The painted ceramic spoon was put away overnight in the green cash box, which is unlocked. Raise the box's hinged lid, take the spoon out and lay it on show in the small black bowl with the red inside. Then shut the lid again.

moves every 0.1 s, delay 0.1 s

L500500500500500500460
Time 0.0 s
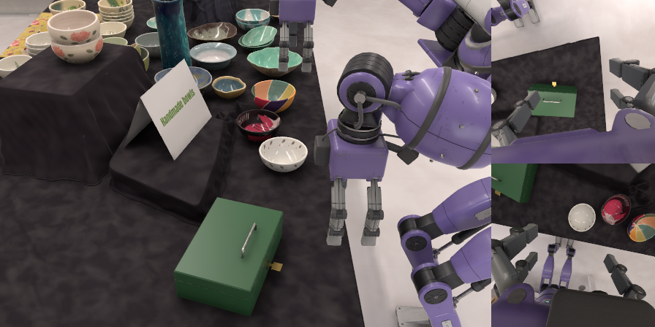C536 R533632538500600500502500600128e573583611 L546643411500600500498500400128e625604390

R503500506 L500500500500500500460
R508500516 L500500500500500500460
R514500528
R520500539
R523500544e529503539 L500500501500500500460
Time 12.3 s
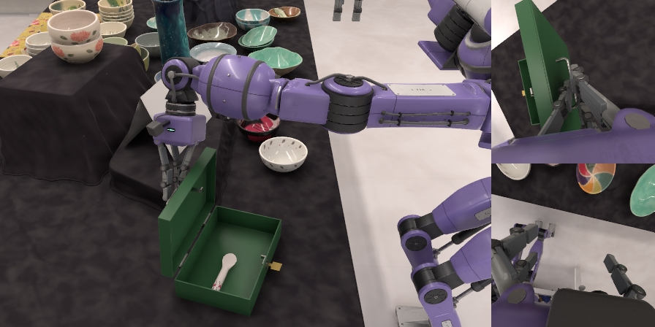C536 R574632617500600500502500600128e639605659 L467674464493591459406507532005e551620463

hold
hold
hold
hold
L498496502
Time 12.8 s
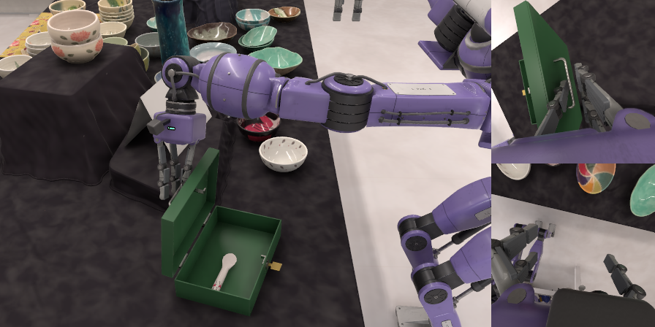C536 R575632617500600500502500600128e639605659 L467673464493591458405507532020e551620463

L495488505500500501500
L491484512500500503500
L488487517501500506500
L486492521502500508500
L486496521503500508500
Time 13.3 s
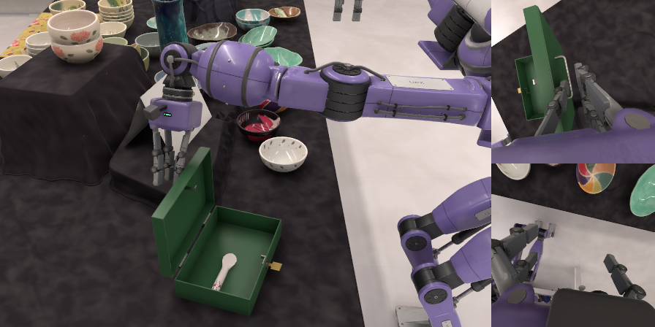C536 R575632617500600500502500600128e639605659 L462667471486591460405499531020e551618471

L487493521503500508500
L489486518503500509500
L496476509502500506500
L505467495501500501500e505479488
L518471487503500498500
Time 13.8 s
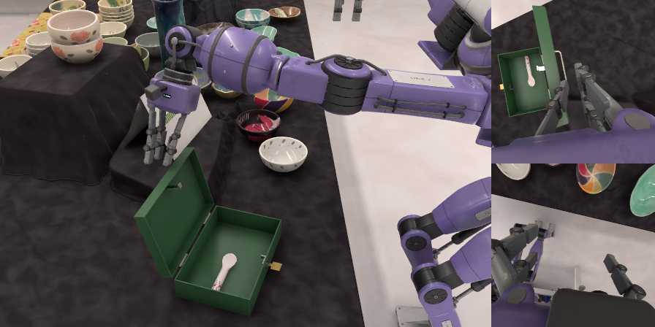C536 R575632617500600500502500600128e639605659 L458657477476590464406487531020e551612470

L534484482507501495500
L544500479509501493500
L546512479510500493500
L544522482511500492500
L540530483511501492500e521513452
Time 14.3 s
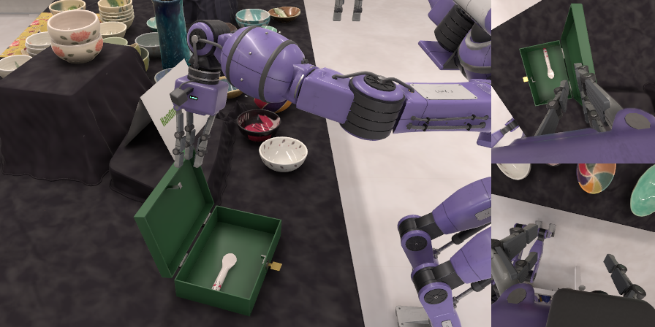C536 R575632617500600500502500600128e639605659 L480658467485596478405492531020e560612437

L534538485510501492500e519514462
L529543487510500493500e518518468
L524546490509500493500e515520475
L519546492508501494500e512520481
L514540493507501495500e510516486
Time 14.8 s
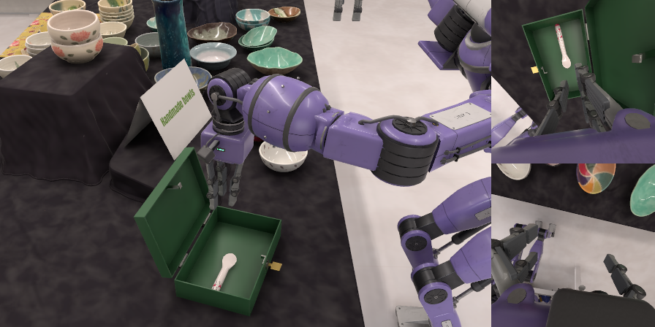C536 R575632617500600500502500600128e639605659 L495681461496600495405498532020e570621420

L510528495505500497500
L506515497502500498500
L503507499501500499500
L501502500
hold
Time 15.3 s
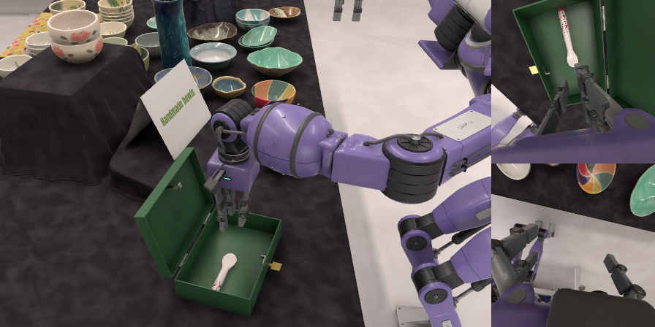C536 R575632617500600500502500600128e639604659 L498689459500600500405500532020e572624418

hold
L497504492500500500514
L493507482
L490511472
L487514465500499500500
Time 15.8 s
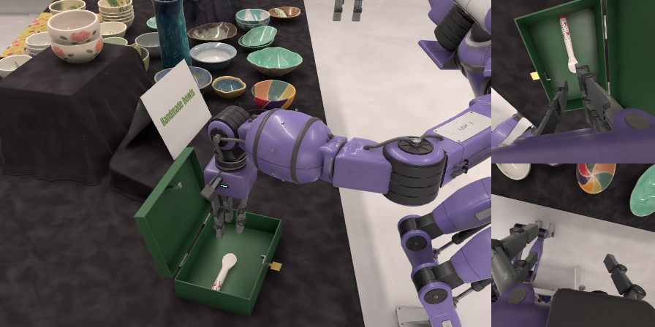C536 R575632617500600500502500600128e639604659 L495692452500600500405500532034e572626417

L486517461
L486519463
L491526476
L496532490
L499532498e497511503
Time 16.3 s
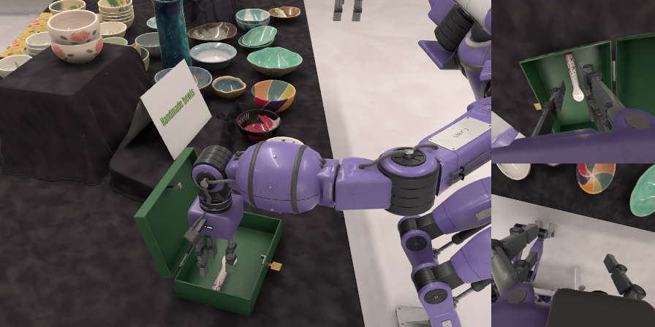C536 R575632617500600500502500600128e639604659 L490705437501600501405500531034e571633418

L500526500
L500518500
L500513500
hold
L500502500
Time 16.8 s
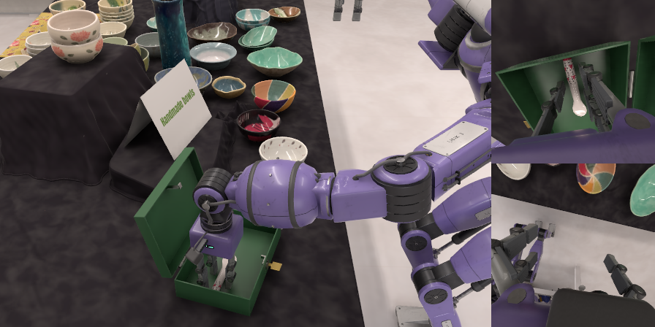C536 R575632617500600500502500600128e639605659 L489714437500600500405500531034e570636419

hold
hold
L501501500500499500474
hold
L500501500
hold
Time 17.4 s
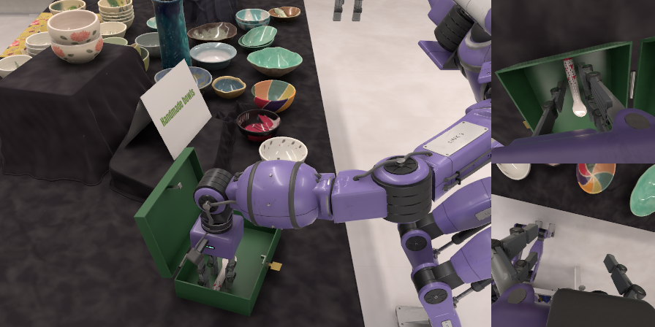C536 R575632617500600500502500600128e639605659 L490715437500600500405500530019e570636419

hold
L500500500
L500498500
L500488501
L500476502
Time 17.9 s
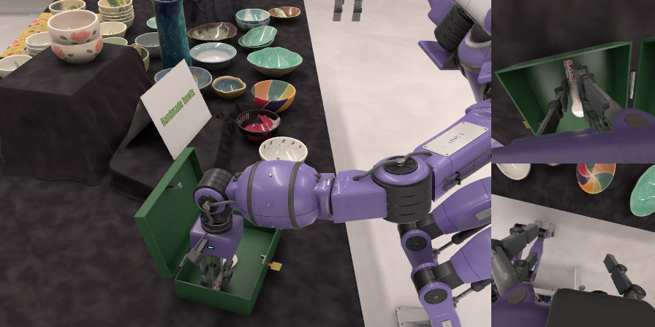C536 R574632617500600500502500600128e639605659 L490713437500600500405500530018e571636419

L501462503
L502453507500501500500
L503455518499501500500e500478500
L504464531497502500500e495481506
L505479543496503501500e494490508
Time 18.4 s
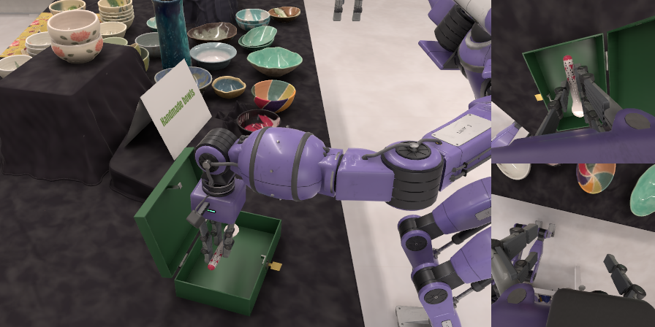C536 R575632617500600500502500600128e639604659 L491691445499600498405499532018e571625418

L506493551496504502500e490496512
L507499553496504501500e488499516
L506499553497504501500e485499520
L506500553497503502500
L507499553497503502500
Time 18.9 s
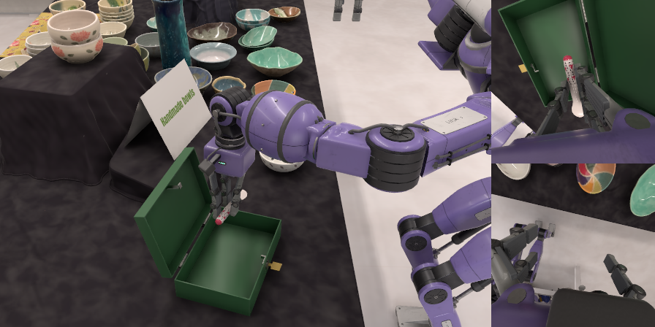C536 R575632617500600500502500600128e639605659 L495689474495599491408499538018e564624427

L506499553496504502500
L506500553496504502500
L506499553496504502500e483498536
L507499553496504502500e485497537
L507499553497504502500e486497539
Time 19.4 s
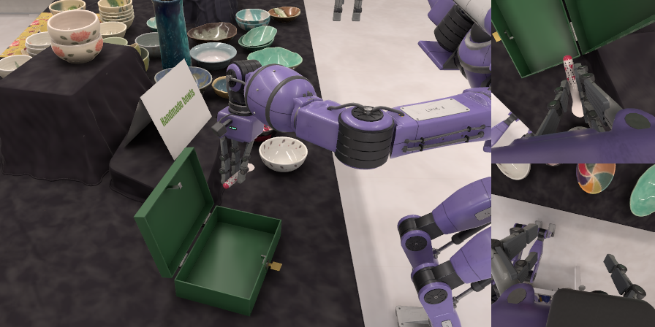C536 R575632617500600500502500600128e639604659 L499688503490598483411498545018e555624446

L507500553497504502500e487500542
L505498553496504503500
L506499553496504503500
L507499553496504502500
L507499552496504502500
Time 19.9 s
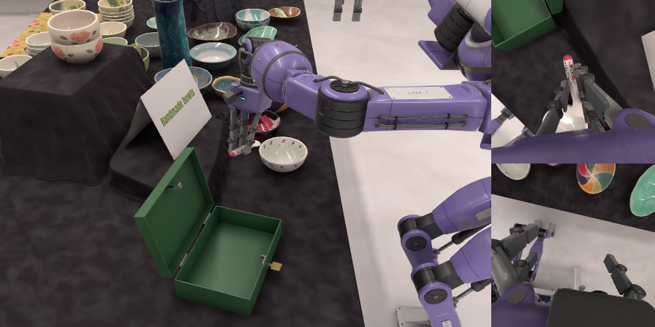C536 R575632617500600500502500600128e639605659 L502688533484596477414499552018e550625472

L506499553496503503500e501497552
L506500553497504503500e503497556
L506499553497504503500e507499558
L506499552496504503500
L507499551496504502500
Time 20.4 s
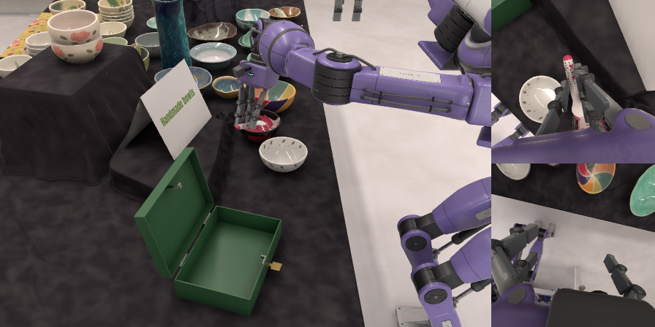C536 R575632617500600500502500600128e639605659 L506688562479593470418500557018e554624503

L506499548497504502500
L504499536498503502500
L502499523499502502500
L501500511
L500500504
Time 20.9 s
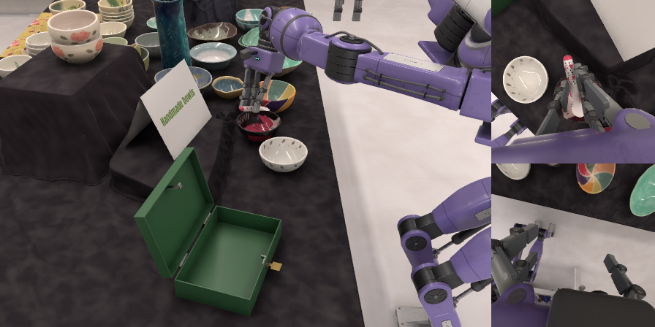C536 R575632617500600500502500600128e639605659 L509687579475591467421500561018e563626524

hold
L500500500
hold
L500500500499500500500
hold
hold
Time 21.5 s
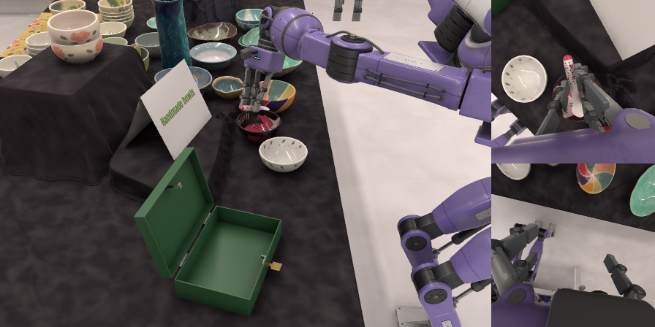C536 R575632617500600500502500600128e639605659 L509687579475591467421500561018e564626525

hold
hold
Le500505499
hold
L500509500e501511498
L500520500
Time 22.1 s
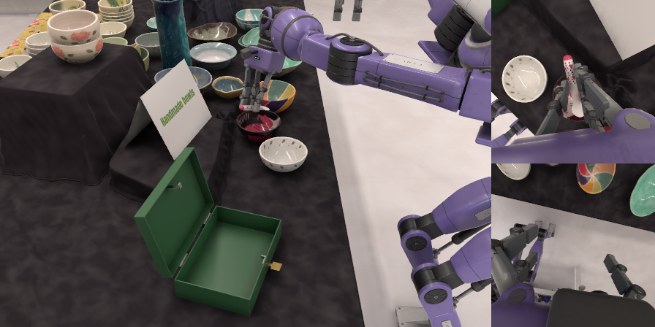C536 R575632617500600500502500600128e639605659 L509688579475591467421500561018e564629525

L500528500
L499529500
L500525500
L500517500
L500508500
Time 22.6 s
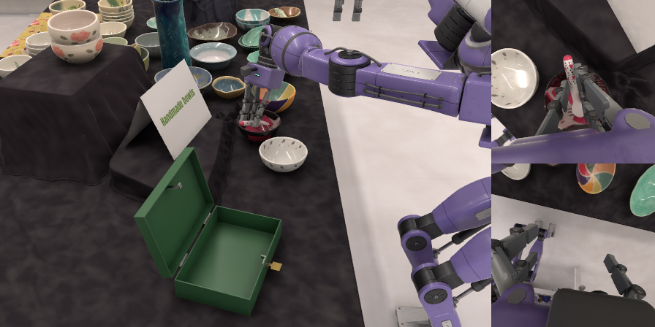C536 R575632617500600500502500600128e639604659 L509702579475591467421500561018e565637527

L500502500
hold
L500500500
L500500500500500500510
hold
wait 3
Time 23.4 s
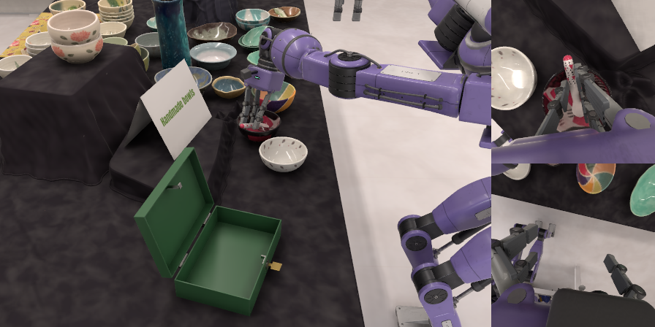C536 R575632617500600500502500600128e639604659 L509703579475591467421500561022e565637527

hold
hold
L501492501
L502481502
L501470501
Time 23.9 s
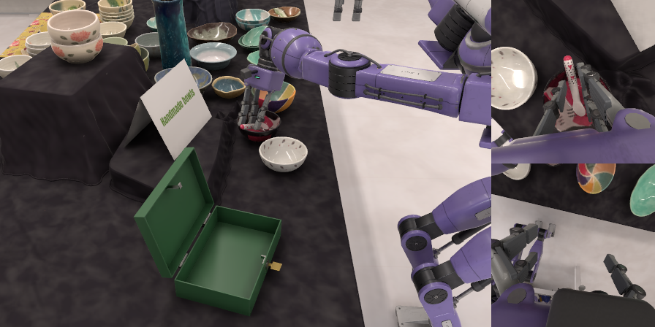C536 R575632617500600500502500600128e639604659 L509700580475591467421500561028e565635526

L499462499
L492464488500498501500
L483471473501496502500e484482475
L476479462501496502500e482486465
L473484458501496501500e484490466
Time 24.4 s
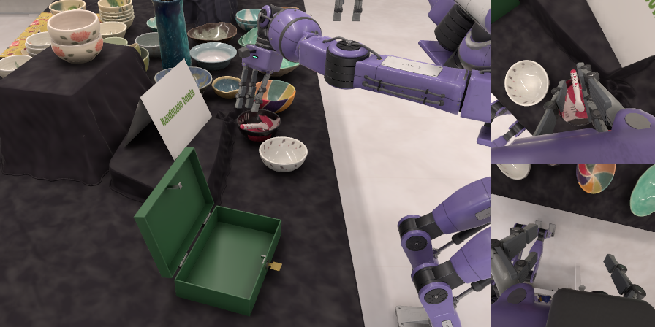C536 R575632617500600500502500600128e639605659 L504682572474591467419498558028e559626516

L473486458501496501500
L473486458501496502500
L473485458501495502500
L473486458501495502500
L473486459500496502500
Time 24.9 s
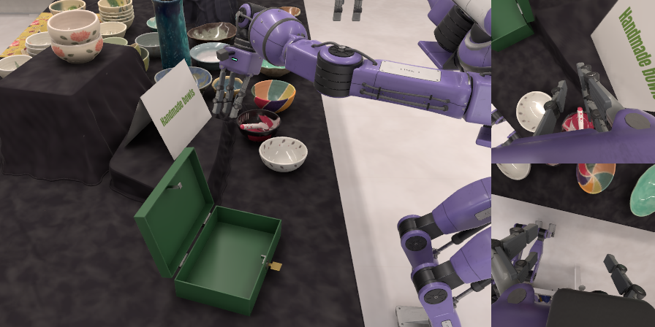C536 R575632617500600500502500600128e639605659 L489674549473591467414494551028e553622498

L473486458500496502500
L473485458501496503500
L473485458501496503500e498488480
L473486458501496502500e500489484
L474485457501495502500
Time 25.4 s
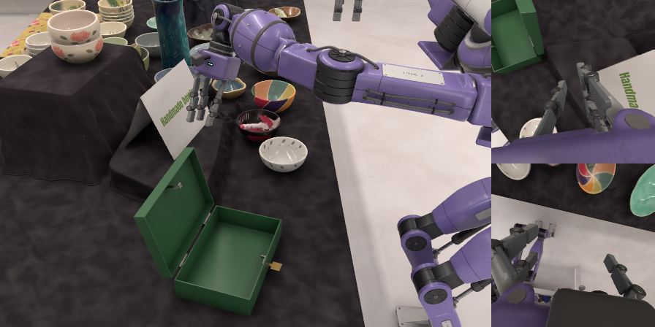C536 R575632617500600500502500600128e639605659 L473666526472590466411489544028e551617487

L476488456501495502500
L477489455500496503500
L480490454500496503500
L482491452501496503500
L484494453501496503500
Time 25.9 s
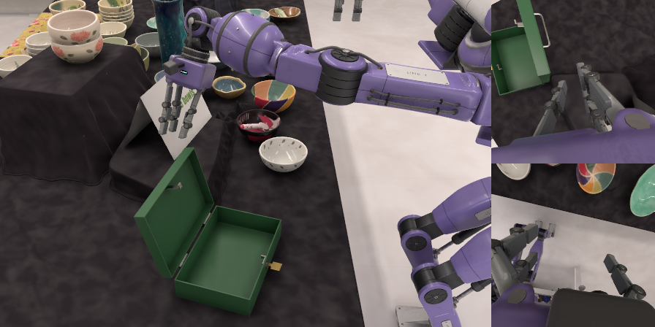C536 R575632617500600500502500600128e639605659 L461660501472590466408485536028e551615479

L486495454501495503500
L490497463500496502500
L494498475500498501500
L497499487500499501500
L499499495
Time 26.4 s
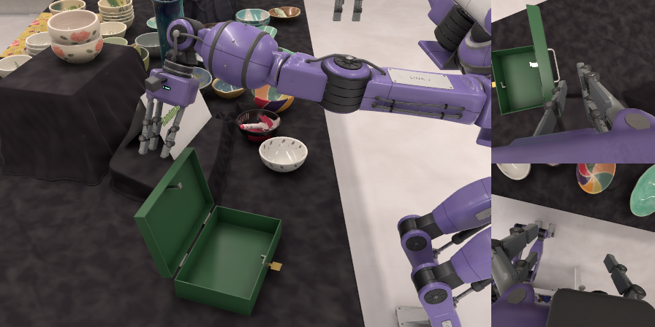C536 R575632617500600500502500600128e639605659 L455658481471589465406481530028e551615473

L500500499
hold
hold
L498511500
L497522500
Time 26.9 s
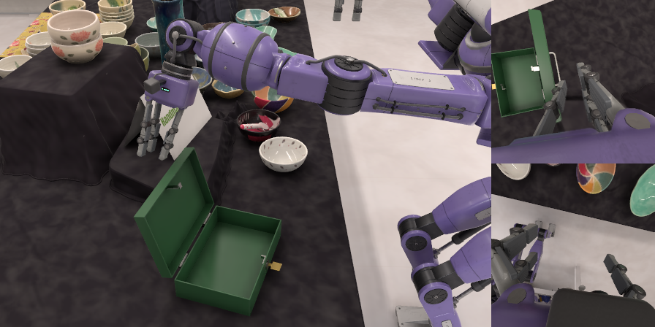C536 R575632617500600500502500600128e639605659 L454659480471589465406481530028e551616472

L497529500500500499500
L498528498499500498500
L506517491498500495500
L514502483498500492500
L517494479497500490500
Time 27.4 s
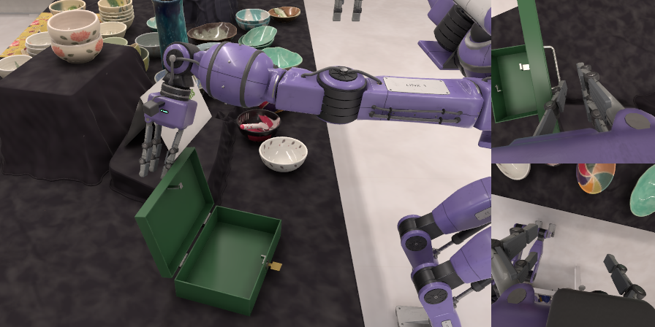C536 R574632617500600500502500600128e639605659 L456670476478590463405489530028e550621473

L518493479497500490500
L517494481497500490500
L516497481497500491500
L511504485498500494500
L505512489499500497500e500502494
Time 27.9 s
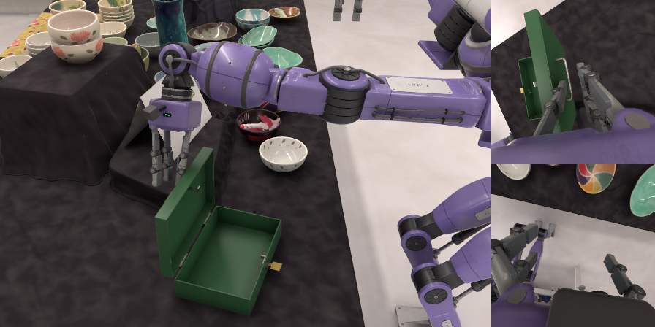C536 R575632617500600500502500600128e639605659 L465668466492590458405506530028e550620470

L501516494
L500513497
L500508498
L500502499
hold
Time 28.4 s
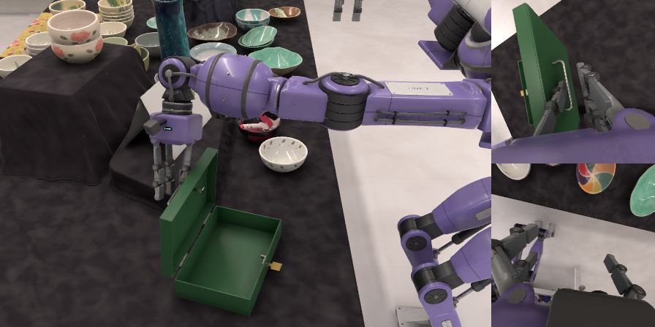C536 R575632617500600500502500600128e639604659 L465674464493590458405507530028e550622468

hold
L500500500500500500479
hold
hold
hold
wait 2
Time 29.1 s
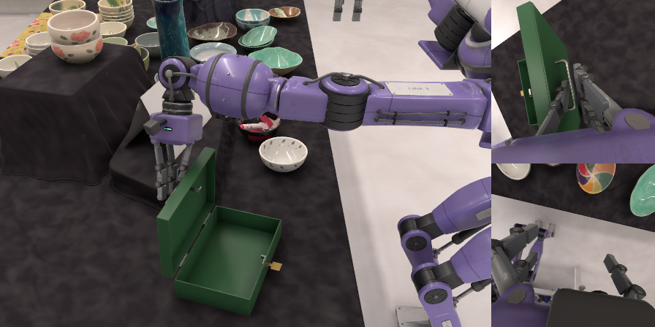C536 R575632617500600500502500600128e639604659 L465674464493590458405507531006e551622468

hold
hold
L505499499501499500497
L515497496504499500500
L527496492507499500500
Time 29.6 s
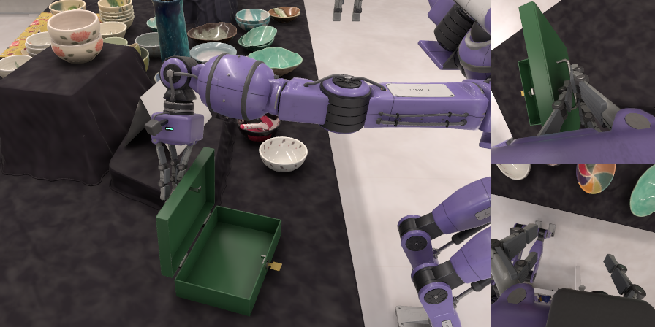C536 R574632617500600500502500600128e639604659 L467673463492591460405506531006e552621460

L538498488510498499500
L544503487512498498500
L545510486512497497500e527504443
L542517487513498497500e528506450
L539522488514498496500e531508455
